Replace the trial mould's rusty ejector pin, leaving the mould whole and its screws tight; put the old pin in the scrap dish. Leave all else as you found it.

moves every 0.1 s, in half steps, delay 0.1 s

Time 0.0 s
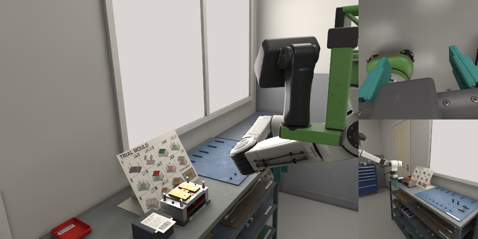C515 R601642526500600500558500581094e550588461

hold
R500498500502516500500
R500496500504540502500
R500492502506568502500
R500490502508590502500e482476501
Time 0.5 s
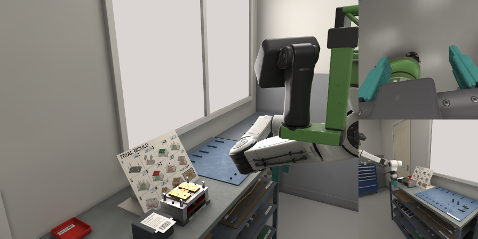C515 R601641526499600502573499568094e549587461

R500490502508604502500e478472499
R500490502510608504500e478474497
R502490502510608502500e478478493
R504488500508608498500e478482491
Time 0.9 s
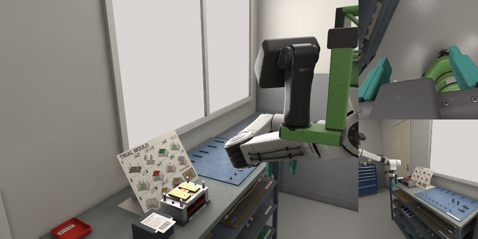C515 R601639526501600509600499500094e545582460

R504488500508610496500e480484491
R504490500508610494500e482486491
R504490498506608492500
R504488498506604492500
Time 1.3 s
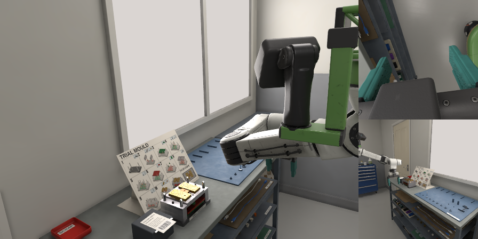C515 R602637526512599510569499428094e541578459

R504490498506588492500
R502492498504568494500
R502496498502542496500
hold
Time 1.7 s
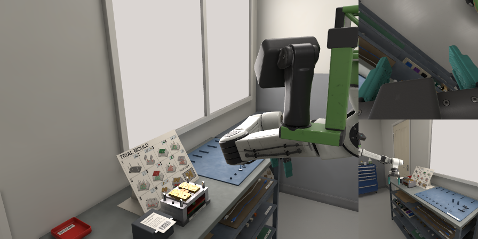C515 R602635526520598503518500402094e540578458

hold
hold
E510502
E535508
E568515
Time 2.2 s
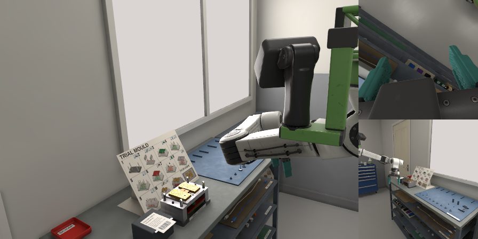C515 R602635526521598503515500401094e540578458

E599522
E617525
E617525
E600522
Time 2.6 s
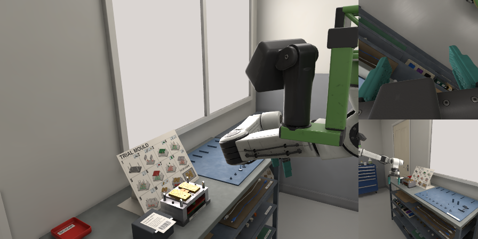C515 R602635526521598503515500401094e540578458

E567515
hold
hold
hold
